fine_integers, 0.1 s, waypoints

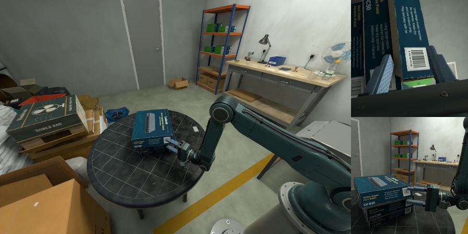R 512 274 872, 88 47 3, -6 4 100, 52. Camera 97 458 1383, 71 -39 -58, -48 -88 0
51222,27376,87218,8652,15422,15385,5236

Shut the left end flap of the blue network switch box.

51247,27384,87510,8649,15407,15400,5236
